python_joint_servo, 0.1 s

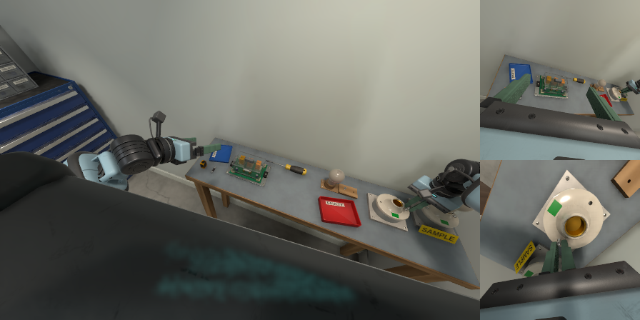R joints 76 48 -86 47 -92 73 -137, 521 -518 72, -1 0 -100, 71 71 0, 8. L joints 8 56 -8 140 38 -52 -136, 419 246 280, 80 -39 -44, -30 -91 27, 110. Torso joints 519. Base. Camera 83 22 641, 63 19 -75, 29 -96 0
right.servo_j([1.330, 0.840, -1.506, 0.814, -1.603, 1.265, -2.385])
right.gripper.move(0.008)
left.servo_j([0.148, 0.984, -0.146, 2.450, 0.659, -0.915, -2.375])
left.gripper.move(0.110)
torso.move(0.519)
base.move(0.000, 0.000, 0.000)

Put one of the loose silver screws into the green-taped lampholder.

right.servo_j([1.324, 0.834, -1.505, 0.801, -1.601, 1.259, -2.391])
right.gripper.move(0.000)
